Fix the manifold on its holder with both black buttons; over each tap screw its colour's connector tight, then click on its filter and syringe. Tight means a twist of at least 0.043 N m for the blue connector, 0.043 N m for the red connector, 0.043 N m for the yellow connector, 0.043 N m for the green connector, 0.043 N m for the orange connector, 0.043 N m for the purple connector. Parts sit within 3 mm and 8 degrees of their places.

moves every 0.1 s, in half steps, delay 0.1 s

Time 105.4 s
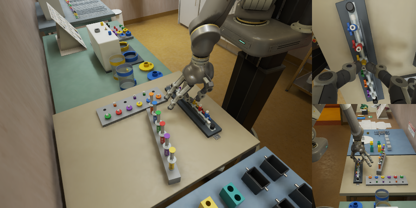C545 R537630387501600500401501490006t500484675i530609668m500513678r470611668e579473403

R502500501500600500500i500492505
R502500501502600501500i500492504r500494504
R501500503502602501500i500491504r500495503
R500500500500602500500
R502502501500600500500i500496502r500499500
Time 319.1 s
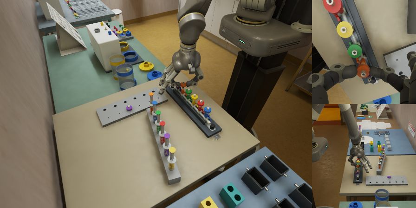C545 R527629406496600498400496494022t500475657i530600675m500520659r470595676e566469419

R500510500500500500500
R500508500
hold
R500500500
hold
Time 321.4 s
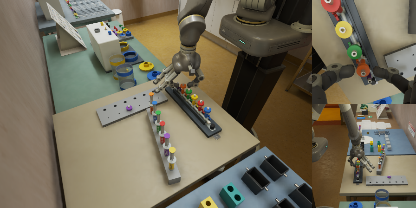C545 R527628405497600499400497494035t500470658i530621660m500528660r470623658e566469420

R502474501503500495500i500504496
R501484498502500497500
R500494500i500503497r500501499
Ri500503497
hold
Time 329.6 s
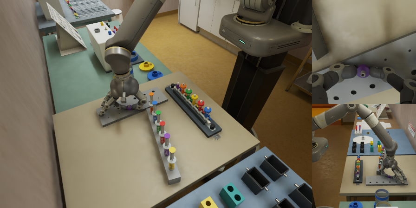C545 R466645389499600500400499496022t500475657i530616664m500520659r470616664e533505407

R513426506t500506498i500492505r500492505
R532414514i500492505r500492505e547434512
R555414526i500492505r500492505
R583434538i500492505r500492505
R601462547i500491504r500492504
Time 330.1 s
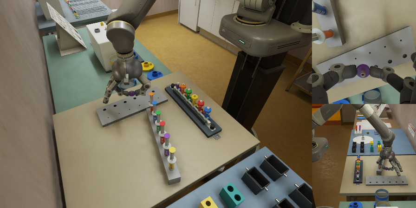C545 R475623393499600499400499496021t500475657i530603672m500520659r470603672e548484413

R607484551
R609496552
R609502550i500498501r500497501
R602504548
R590508542
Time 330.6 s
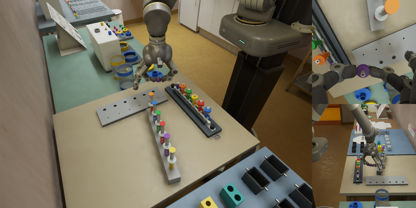C545 R505619407499600499400499496021t500475657i530595676m500520659r470595676e563469422

R575514535
R557522526
R540528519
R519530510
R505526503
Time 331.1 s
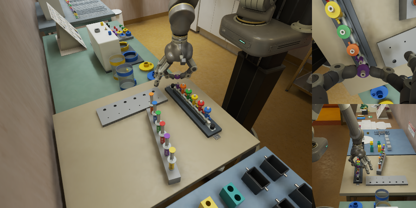C545 R521624414499600500400499496021t500475657i530594676m500520659r470594676e565467425

R500514500
hold
hold
hold
R500502500
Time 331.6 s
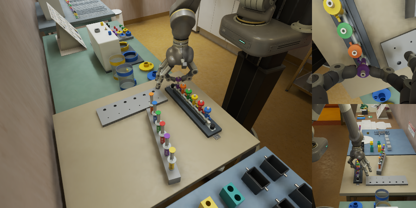C545 R522628415500600500400500496021t500475657i530594676m500520659r470594676e563469424

R499506502
R499508502
R500508500
R500510500
R500510500
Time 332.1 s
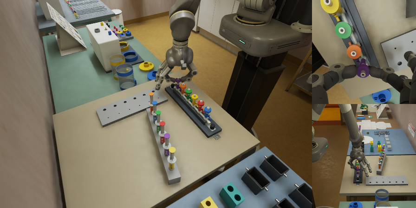C545 R522629415500600500400500496021t500475657i530594676m500520659r470594676e561470423

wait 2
Rt500505499m500493497
Rt500502499m500497499
Rt500499500m500501500
Rt500498500m500502500
Rt500496500m500503500
Rt500495500m500504500
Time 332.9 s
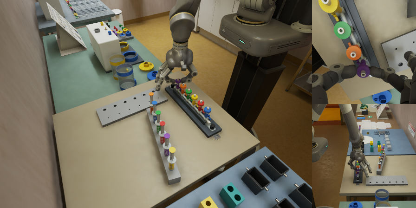C545 R522630415500600500400500496025t500473657i530594676m500522659r470594676e560470423

Rt500495500i500514493m500506500r500514493
Rt500498500i500517491r500517491
Rt500500501i500517490r500517490
Ri500516489r500516489
R500498500i500513490r500513490
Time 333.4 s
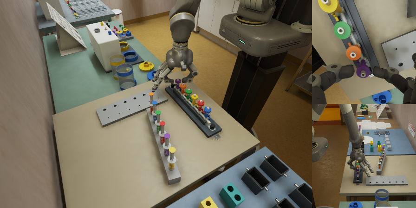C545 R522630415500600500400500496035t500469657i530611667m500528660r470612667e560470423

R502488501i500510492r500510492
R502476501i500506495
R503472499501500498500
R502474501
R500484500r500501499
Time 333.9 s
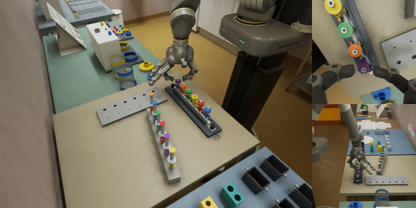C545 R522625415500600500400500496035t500470658i530624657m500528660r470624658e565467425

hold
hold
hold
Rt500509500m500492501
R500502500t500512500m500489501
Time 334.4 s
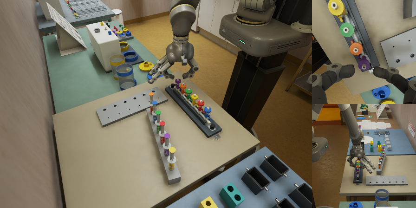C545 R522624415500600500400500496035t500470658i530624657m500528660r470624657e566467425

Rt500511500m500489500
R498504499t500502498i500498502m500495497r500498502
Rt500498500i500501500m500497500r500501500
R500502500t500501500
R500502500
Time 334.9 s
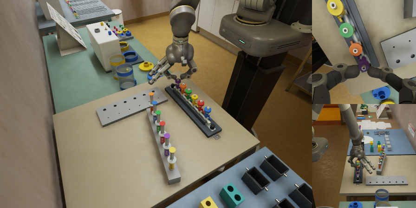C545 R522625415500600500400500496015t500478658i530625657m500517659r470625657e565467424

R502504501t500502499i500499500m500497499r500499501
R500506500t500507496i500497502m500488494r500497502
R500508500t500502499i500501499m500497498r500501499
R500510500t500501501i500503497m500503502
R500512500i500503497m500507503
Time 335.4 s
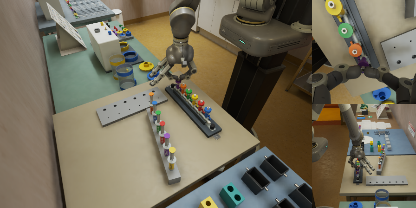C545 R522627415500600500400500496004t500483656i530619662m500510657r470623659e563468424

R500512500i500505496m500506503
R500512500i500503497
R500516500t500499502m500504503
R500520500i500505496m500505504
R499524502t500498502m500504503
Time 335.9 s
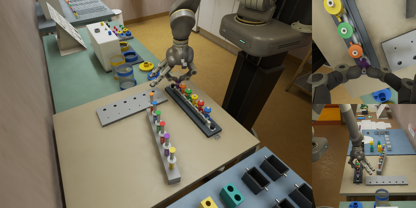C545 R522628415500600500400500496007t500483656i530618662m500514658r470624657e562469423

R499528502t500500501i500505496m500499501r500498502
R499528502t500503500i500499501m500494499r500494505
Rt500507499i500495504m500488497r500493506
R500526500t500511497i500492506m500482493r500492506
Rt500512497i500491507m500482493r500492506
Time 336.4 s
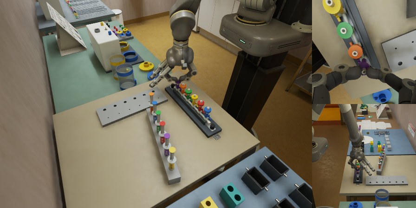C545 R522629415500600500400500496007t500483653i530619662m500513655r470619662e561470423

Ri500492506r500492506
R500522500t500508499i500494504m500486495r500494504
R500510500t500503499i500500499m500494498r500500499
R500492500500502500500t500499500i500505496m500499500r500505496
R500488500t500498500m500502500r500506496
